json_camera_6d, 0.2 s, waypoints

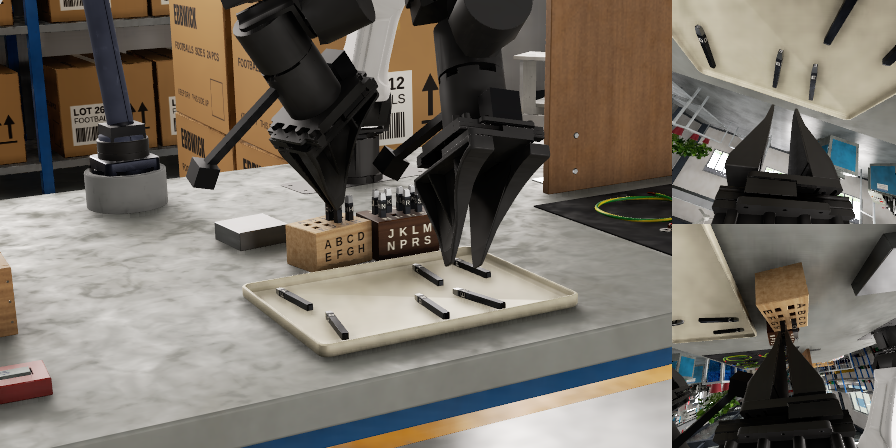R -4 -26 1108, 48 68 55, -62 -18 76, 5. L 109 25 960, 6 95 -31, 92 7 39, 25. Camera 330, -3 -97 -26
{"right": {"position": [-0.004, -0.026, 1.108], "rotation": [-0.620, 0.709, -0.337, -0.620, -0.179, 0.764], "gripper": 0.005}, "left": {"position": [0.109, 0.025, 0.960], "rotation": [-0.389, 0.313, 0.866, 0.919, 0.069, 0.388], "gripper": 0.025}}

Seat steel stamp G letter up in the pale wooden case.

{"right": {"position": [-0.004, -0.021, 1.109], "rotation": [-0.620, 0.709, -0.337, -0.620, -0.179, 0.764], "gripper": 0.000}, "left": {"position": [0.109, 0.025, 0.960], "rotation": [-0.389, 0.313, 0.866, 0.919, 0.069, 0.388], "gripper": 0.025}}
